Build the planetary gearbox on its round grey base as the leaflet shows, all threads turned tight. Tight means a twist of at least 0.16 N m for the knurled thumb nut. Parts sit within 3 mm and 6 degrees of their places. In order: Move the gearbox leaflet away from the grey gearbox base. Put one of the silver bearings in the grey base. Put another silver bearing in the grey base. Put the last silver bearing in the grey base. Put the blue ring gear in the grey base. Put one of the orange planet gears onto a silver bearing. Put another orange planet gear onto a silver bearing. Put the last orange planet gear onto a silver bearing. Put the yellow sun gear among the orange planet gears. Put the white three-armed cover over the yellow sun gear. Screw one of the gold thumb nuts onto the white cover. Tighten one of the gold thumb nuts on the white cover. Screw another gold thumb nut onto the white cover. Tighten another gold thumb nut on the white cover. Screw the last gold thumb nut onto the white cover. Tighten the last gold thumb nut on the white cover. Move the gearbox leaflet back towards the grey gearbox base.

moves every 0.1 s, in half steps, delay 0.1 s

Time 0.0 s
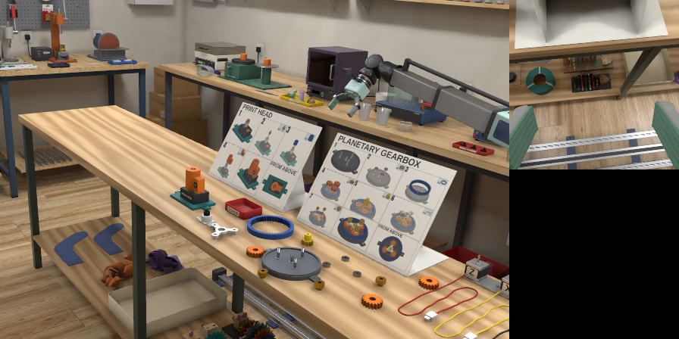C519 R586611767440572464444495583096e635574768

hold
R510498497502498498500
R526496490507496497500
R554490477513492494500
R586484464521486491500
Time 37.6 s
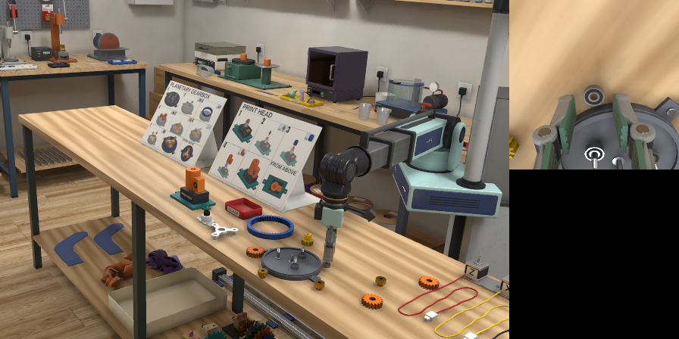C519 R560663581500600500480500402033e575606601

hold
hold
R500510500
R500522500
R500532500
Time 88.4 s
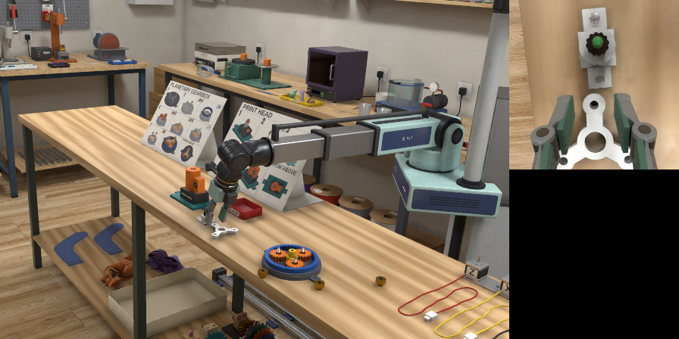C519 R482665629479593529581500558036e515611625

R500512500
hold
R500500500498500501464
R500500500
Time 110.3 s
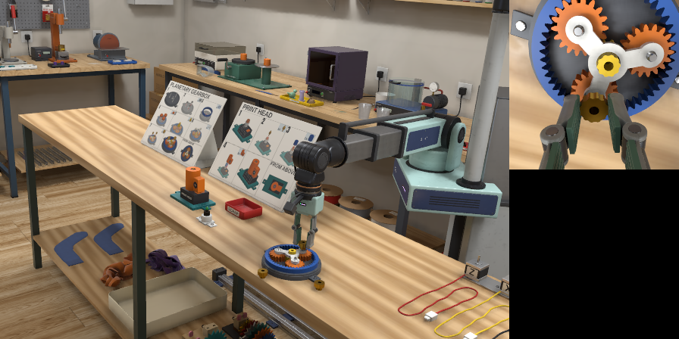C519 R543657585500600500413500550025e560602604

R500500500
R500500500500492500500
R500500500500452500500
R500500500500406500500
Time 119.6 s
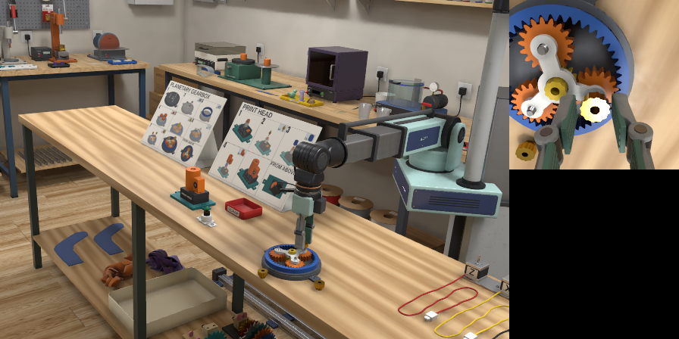C519 R543657585500600500551500586029e560602604

hold
hold
R500502500500508500500
R500502500500548500500
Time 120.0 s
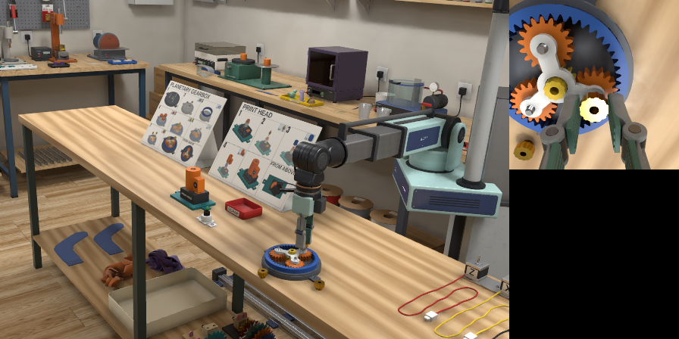C519 R543657585500600500551500586024e560602604

R500502500500592500500
R500502500500624500500
R500502500500636500500
R500502500500640500500
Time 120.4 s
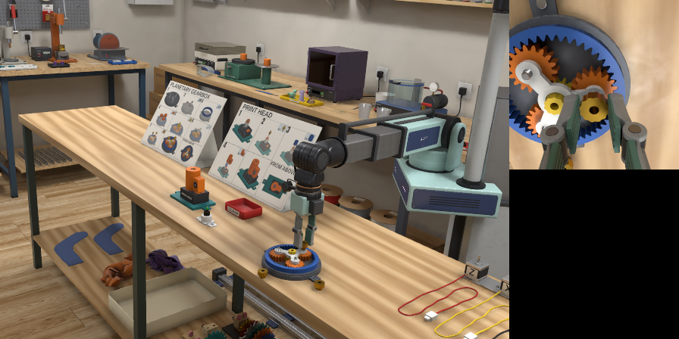C519 R543657585500600500588500547024e560602604

R500502500500640500500
R500502500500640500500
R500502500500640500500
R500502500500640500500
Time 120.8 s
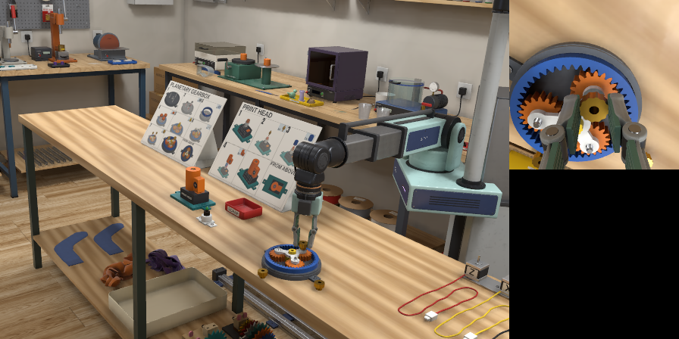C519 R543657585500600500594500465024e560602604

R500502500500640500500
R500502500500640500500
R500502500500642500500
R500502500500642500500
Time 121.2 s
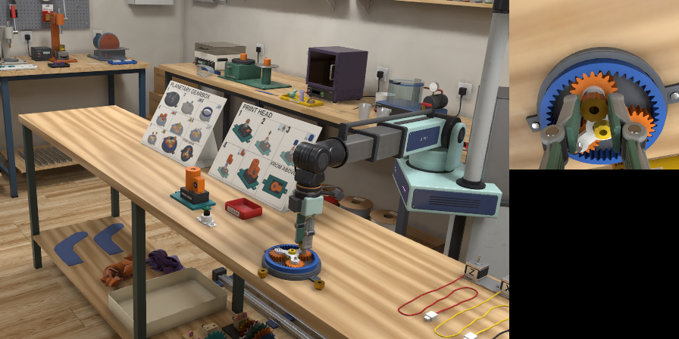C519 R543657585500600500535500406024e560602604

R500502500500640500500
R500502500500640500500
R500502500500640500500
R500502500500640500500
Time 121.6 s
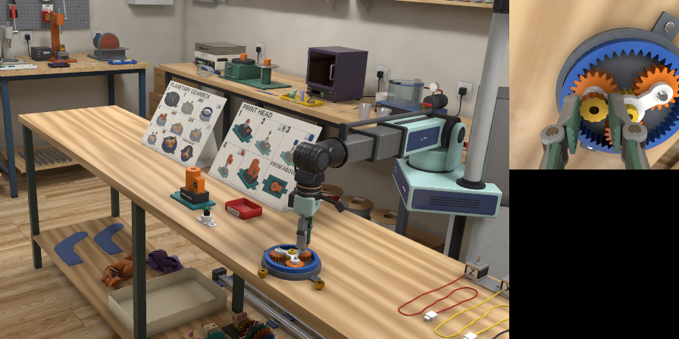C519 R543657585500600500452500413024e560602604

R500502500500640500500
R500502500500640500500
R500502500500640500500
R500502500500640500500
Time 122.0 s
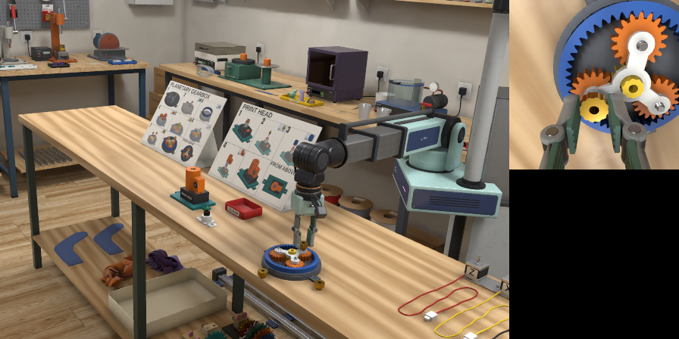C519 R543658585500600500402500479024e560602604

R500502500500634500500
R500502500500594500500
R500502500500548500500
hold
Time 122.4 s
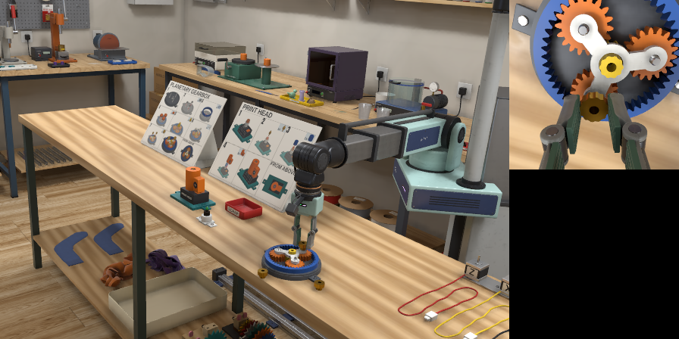C519 R543658585500600500412500548024e560602604

hold
hold
R500500500500500500510
R500500500500500500507
hold
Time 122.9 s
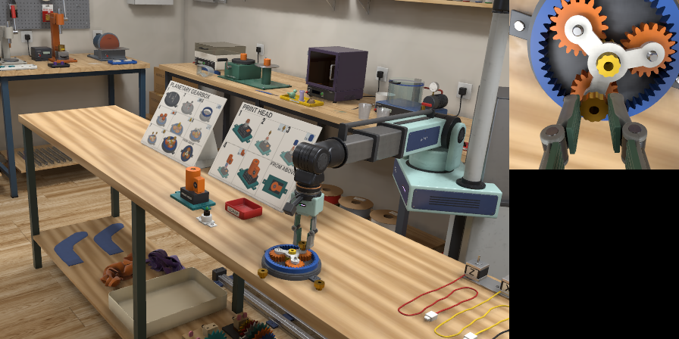C519 R543658585500600500414500551024e560602604

hold
R499500498500490500500
R499500498500452500500
R500500500500408500500
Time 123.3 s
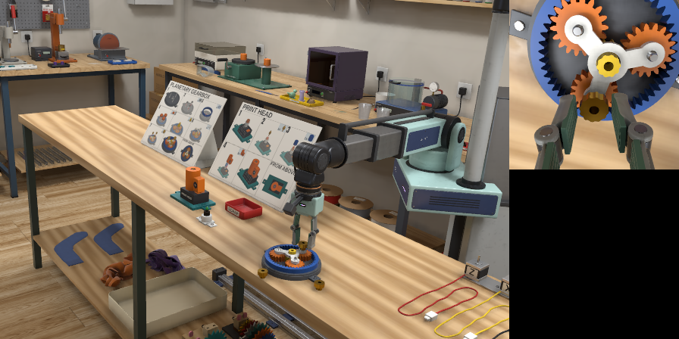C519 R543658585500600500413500550031e560602604

R500500500500376500500
R500500500500364500500
R500500500500362500500
R500500500500362500500
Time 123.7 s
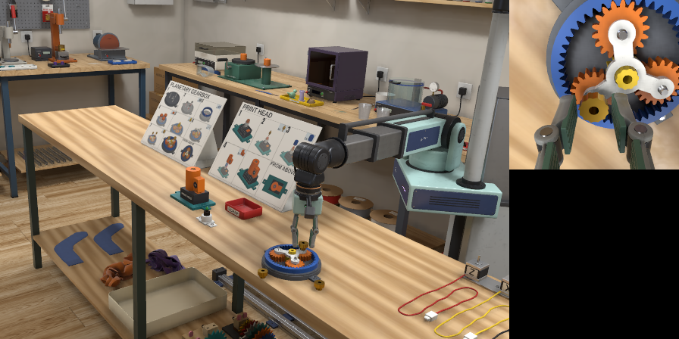C519 R543658585500600500401500487031e560602604

R500500500500362500500
R500500500500362500500
R500500500500362500500
R500500500502362499500
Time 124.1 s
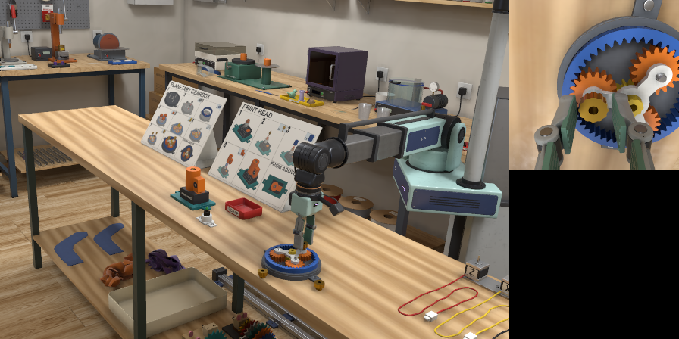C519 R543658585500600500444500417031e560602604

R500500500502360499500
R500500500500360500500
R500500500500362500500
R500500500500362500500
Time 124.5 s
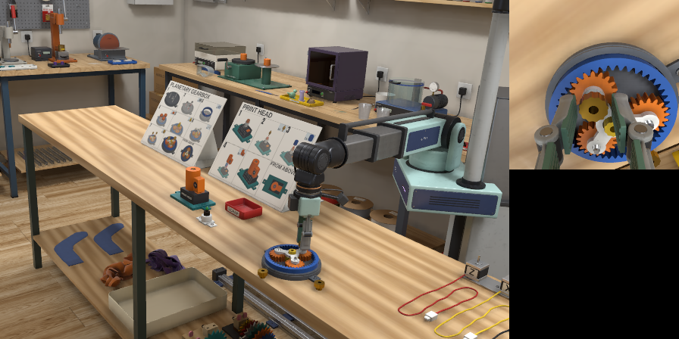C519 R543658585500600500525500403031e560602604

R500500500500362500500
R500500500500362500500
R500500500500362500500
R500500500500360500500
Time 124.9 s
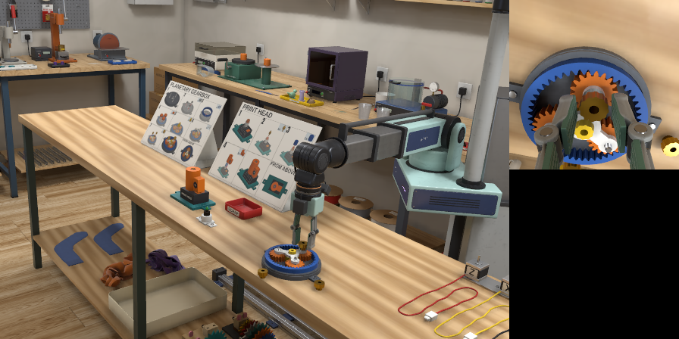C519 R543658585500600500589500454031e560602604

R500500500500360500500
R500500500500362500500
R500500500500362500500
R500500500500368500500
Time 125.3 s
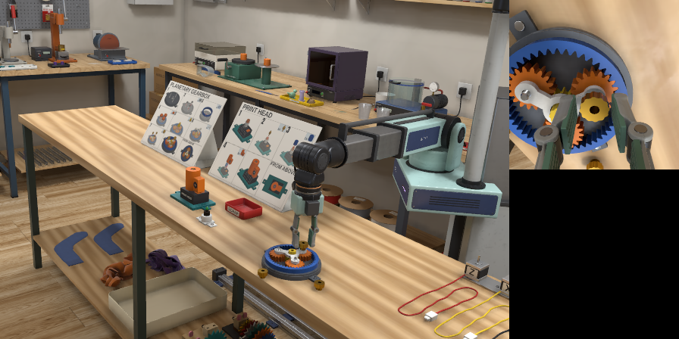C519 R543658585500600500593500537031e560602604

R500500500500402500500
R500500500500442500469
hold
hold
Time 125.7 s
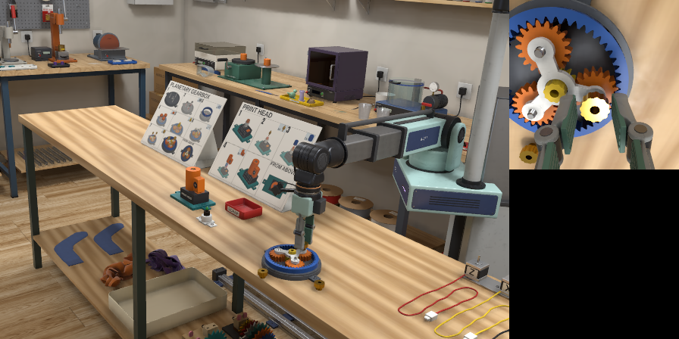C519 R543658585500600500553500585031e560602604

hold
R500500500500508500500
R500502500500546500500
R500502500500590500500
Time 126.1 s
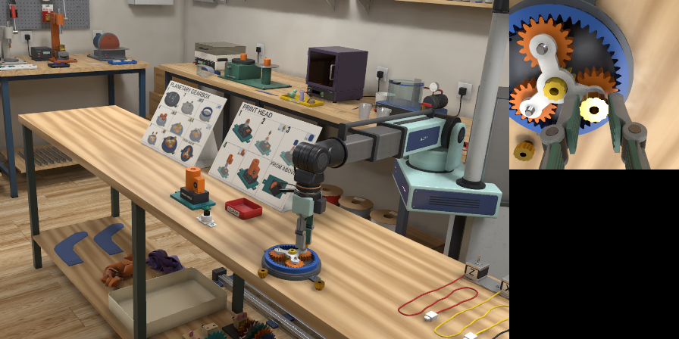C519 R543658585500600500551500586024e560602604

R500502500500622500500
R500502500500634500500
R500502500500636500500
R500502500500636500500
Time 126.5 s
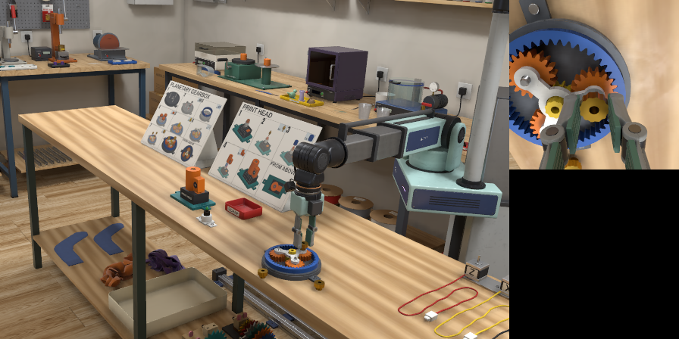C519 R543658585500600500592500539024e560602604

R500502500500636500500
R500502500500636500500
R500502500500636500500
R500502500500636500500
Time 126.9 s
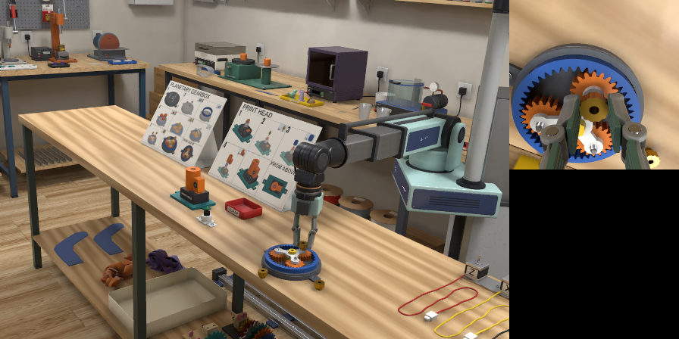C519 R543658585500600500591500458024e560602604

R500502500500638500500
R500502500500638500500
R500502500500638500500
R500502500500636500500
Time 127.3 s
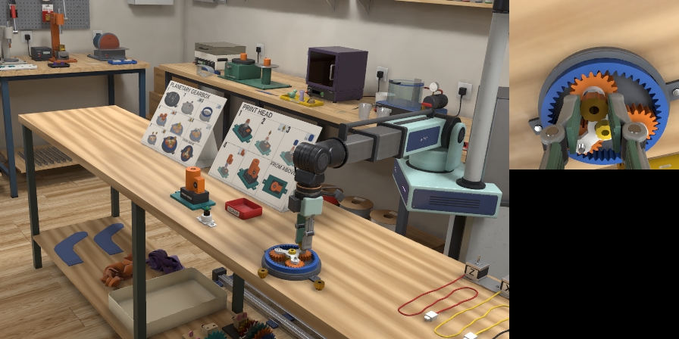C519 R543658585500600500530500405024e560602604

R500502500500636500500
R500502500500636500500
R500502500500636500500
R500502500500632500500
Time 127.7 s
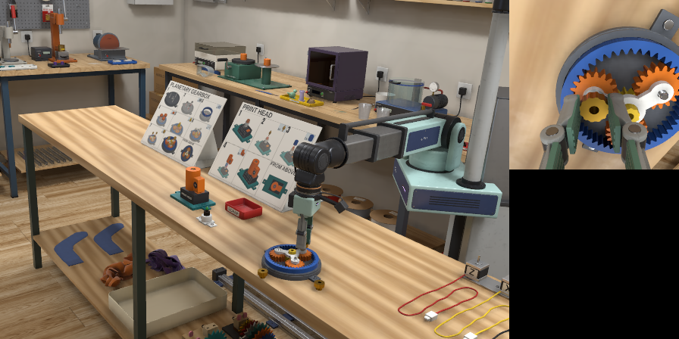C519 R543658585500600500449500414024e560602604

R500502500500614500500
R500502500499592498500
R500502500499576498500
R500502500500570500500
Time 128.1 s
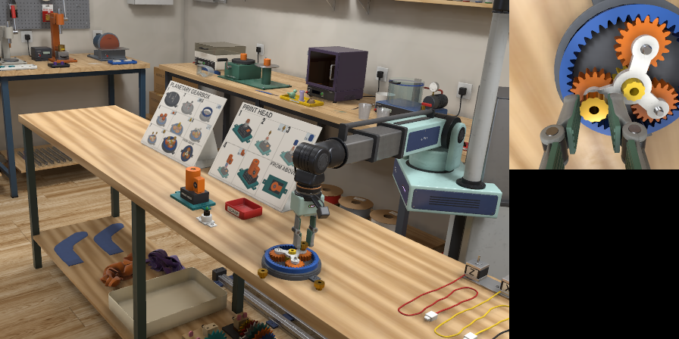C519 R543658585500600500405500468024e560602604

R500502500500570500500
R500502500500566500500
R500502500500546500500
R500500500500524500500
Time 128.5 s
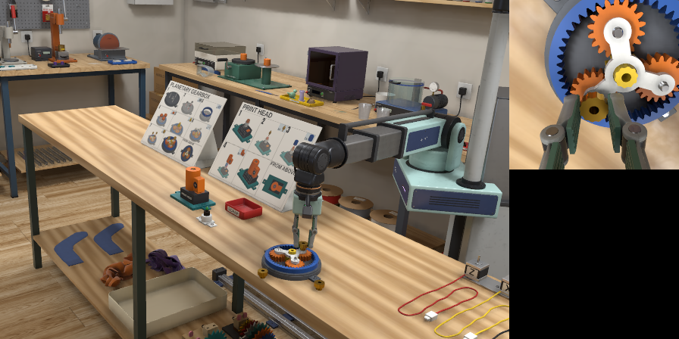C519 R543658585500600500400500509024e560602604

hold
hold
hold
R500500500500504500510
R500500500500504500508
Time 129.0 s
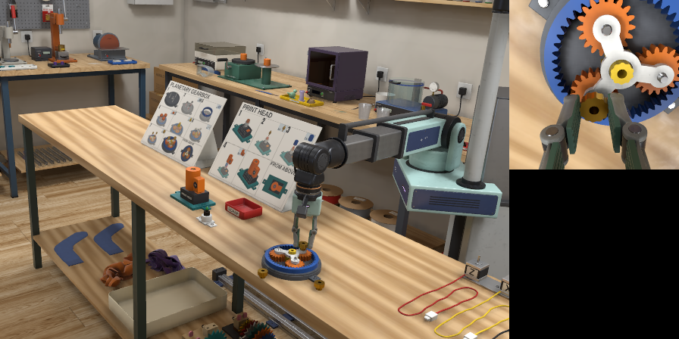C519 R543658585500600500402500518024e560602604

hold
hold
hold
hold
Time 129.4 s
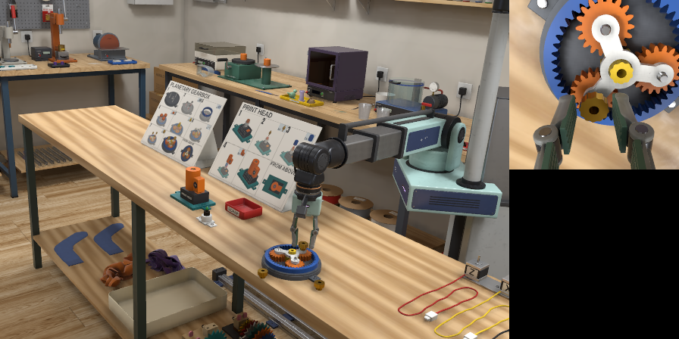C519 R543658585500600500402500520032e560602604

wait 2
R499478498500498500500
R498460497500490500500
R490462493500470500500
R482480486500446500500
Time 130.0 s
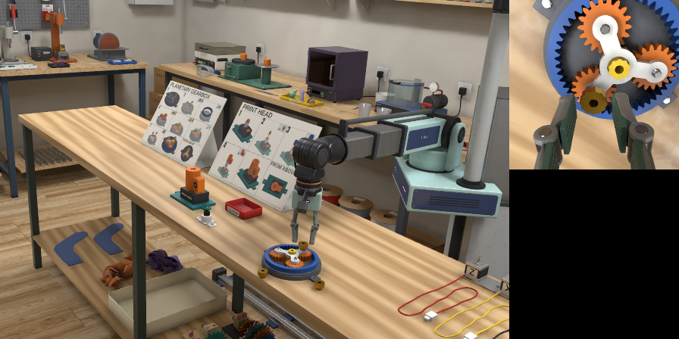C519 R543654585500600500401500516032e560599604

R471494477500418500500
R466498470500396500500
R462500468500384500500
R461500467500380500500
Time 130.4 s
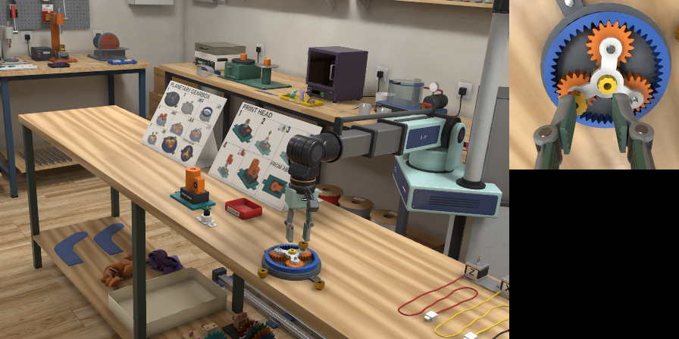C519 R538652581500600500406500466032e555597600

R461500467500378500500
R460500465500378500506
R461500467500378500500
R461500467500378500500
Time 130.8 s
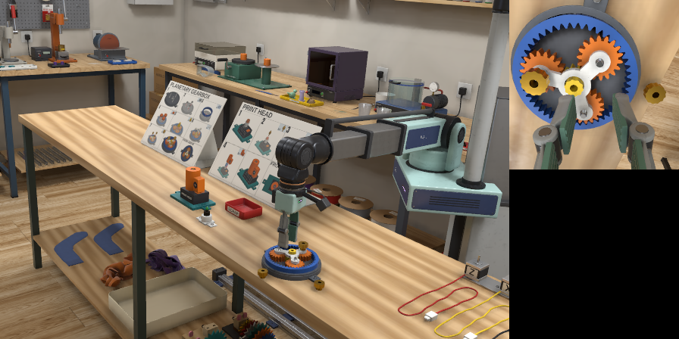C519 R531652575500600500454500411038e549597594

R461500467500376500500
R461500467500376500500
R461500467500378500500
R461502467500380500500
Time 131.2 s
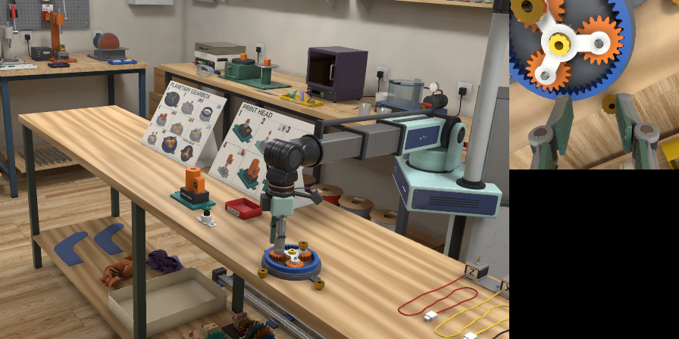C519 R524652569500600500527500404038e542597588

R465514469500388500500
R468528474500400500500
R479542481498428501500
R486548488498456501500
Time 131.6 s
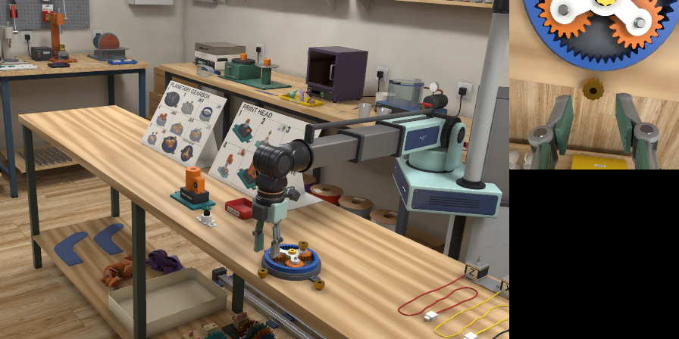C519 R518655564500600500580500441038e535599582

R494536495500480500500
hold
hold
hold
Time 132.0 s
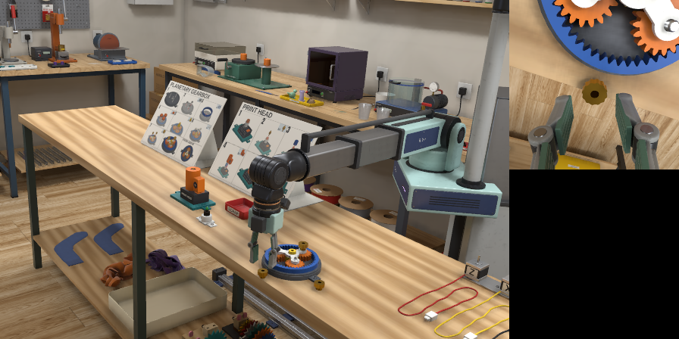C519 R516661563500600500588500452038e534604581

R502514499
R502528499
R502538499
R502534499
R502522499
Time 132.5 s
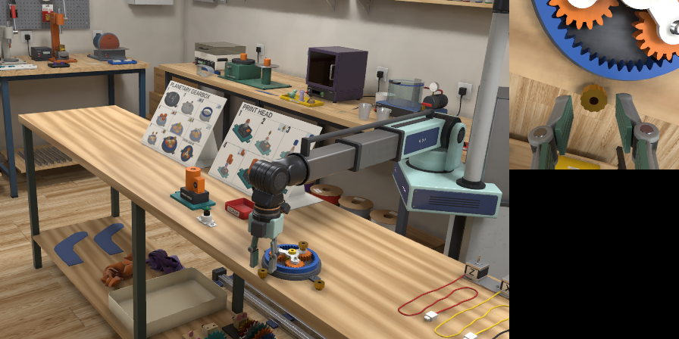C519 R517664562500600500588500452038e534608581

hold
hold
R501500502500500500462
hold
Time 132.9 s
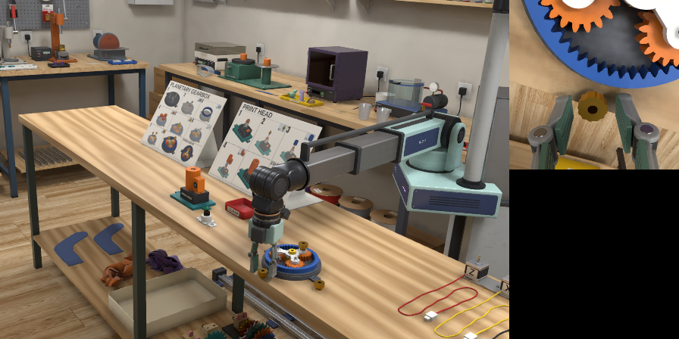C519 R517667562500600500588500452038e534610580

hold
hold
hold
hold
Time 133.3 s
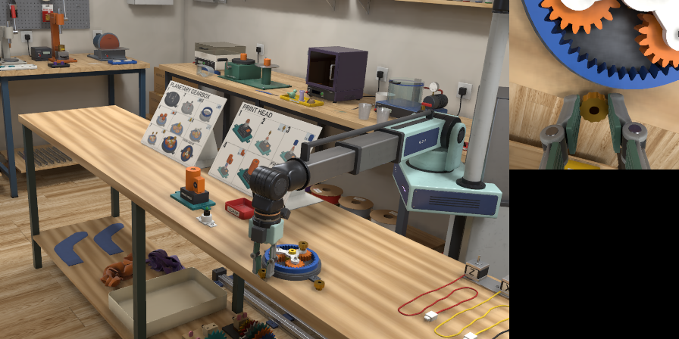C519 R517667563500600500588500452024e534610581

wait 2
R499486498
R500468500500496500500
R501438504498484501500
R504418509500466500500
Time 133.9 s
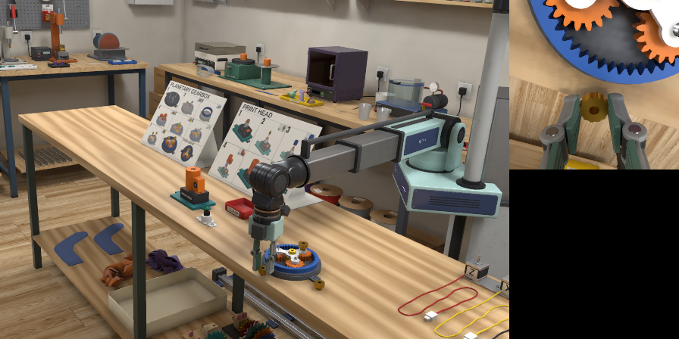C519 R517664562500600500588500453024e534608581

R509422519500434500500
R513442528500404500500
R517468534500382500500
R519486536500372500500
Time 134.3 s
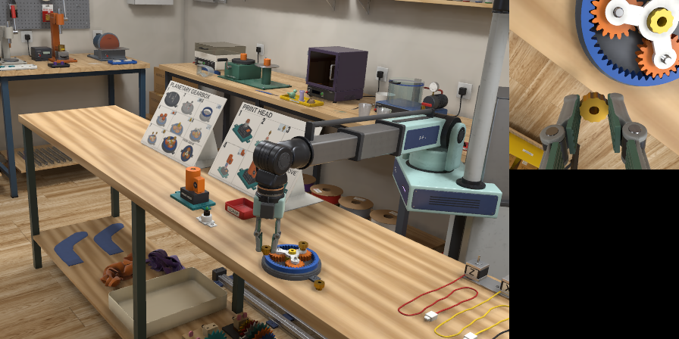C519 R519652566500600500600500494024e535597583

R519496536500368500500
R516500535500368500500
R517500537500368500500
R517500537500368500500
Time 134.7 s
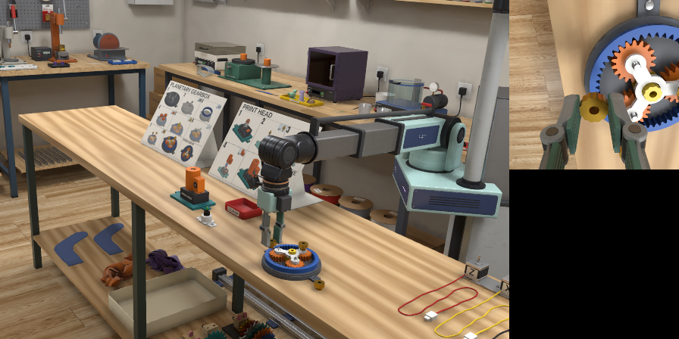C519 R522651572500600500574500568024e539596590

R517500537500368500500
R517500534500368500500
R516504533500374500500
R515510531500388500500
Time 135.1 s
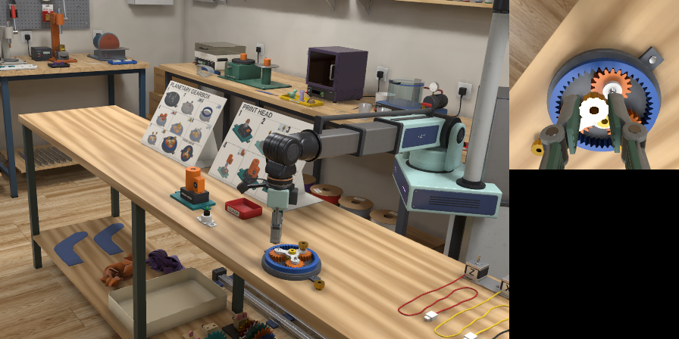C519 R525651579500600500502500600024e542596596

R512518523500416500500
R508524514500448500500
R504520505500474500500
hold
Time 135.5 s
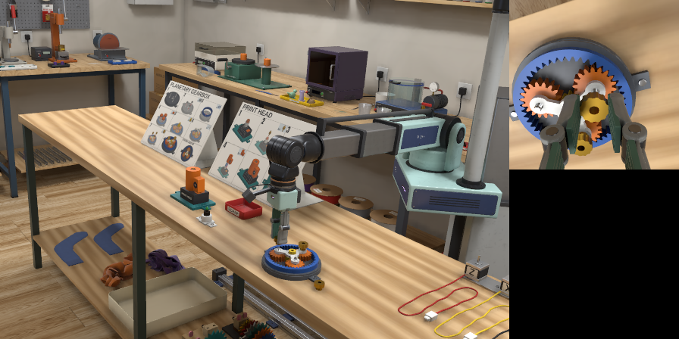C519 R527654583500600500456500590024e544598600

hold
hold
R501502502
R503506500
R503508500
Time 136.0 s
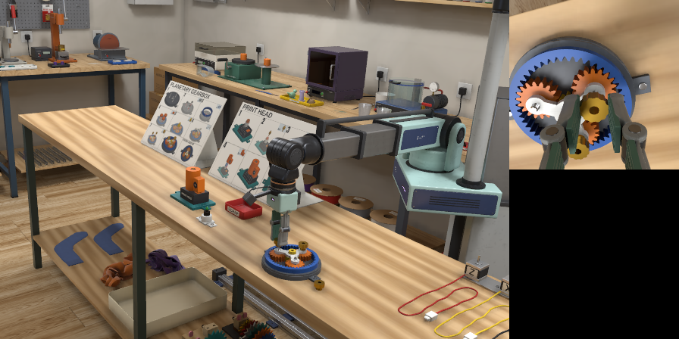C519 R527655583500600500454500589024e544600600

R503510500
R501508502
R500506500
R500504500
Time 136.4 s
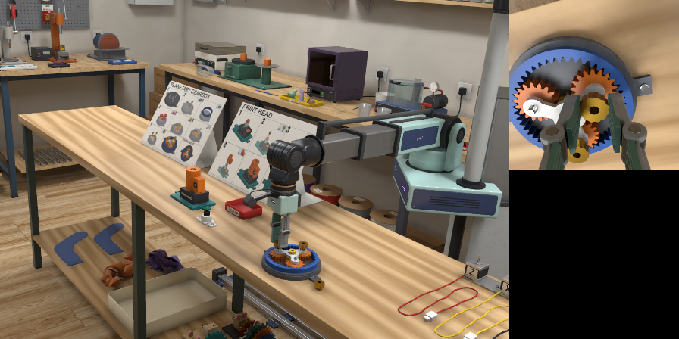C519 R527657583500600500454500589024e545601601

hold
hold
R500502500500548500500
R500502500500598500500
R500502500500634500500
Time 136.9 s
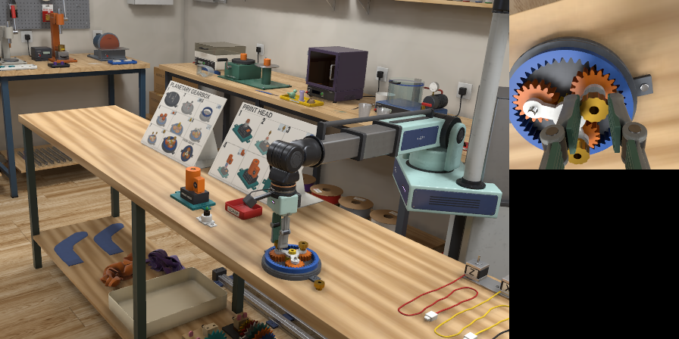C519 R527657583500600500460500591024e545601601

R500502500500644500500
R500502500500646500500
R500502500500646500500
R500502500500646500500
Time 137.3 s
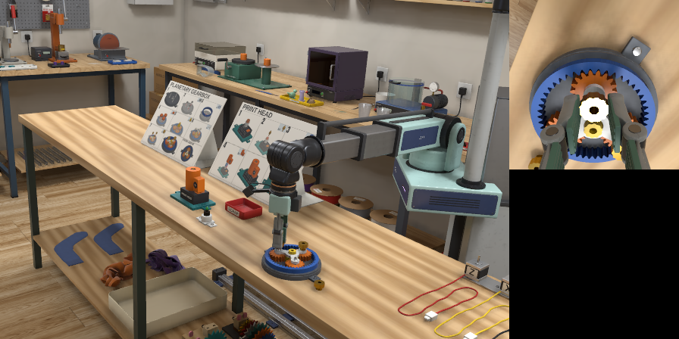C519 R527657583500600500541500591024e545601601

R500502500500646500500
R500502500500644500500
R500502500500644500500
R500502500500646500500
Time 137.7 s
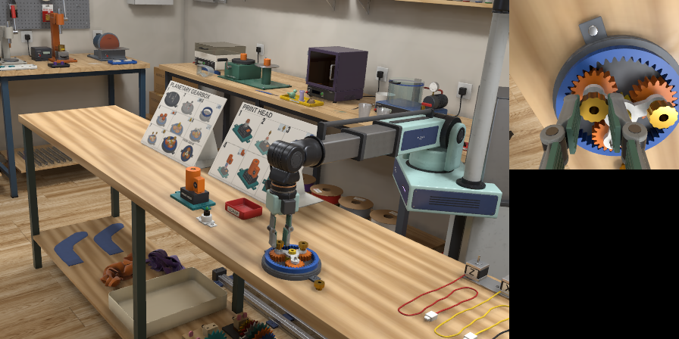C519 R527657583500600500597500526024e545601601

R500502500500646500500
R500502500500646500500
R500502500500646500500
R500502500500646500500
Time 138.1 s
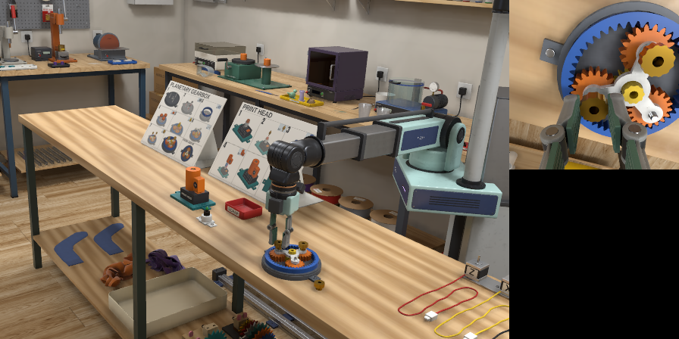C519 R527657583500600500581500441024e545601600

R500502500500646500500
R500502500500644500500
R500502500500644500500
R500500500500646500500
